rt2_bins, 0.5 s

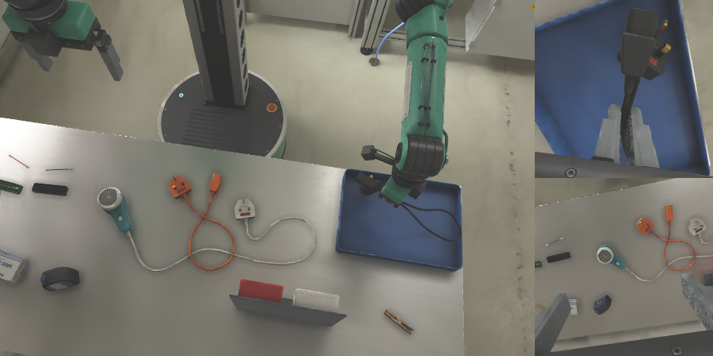R 578 2 1328, 0 0 -100, 0 100 0, 110. L 555 596 954, -1 1 -100, -88 47 1, 8. Camera 964 375 1876, -40 -7 -91, -17 99 -1

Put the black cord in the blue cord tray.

0 128 128 128 128 128 128 0 150 124 80 128 127 138 255
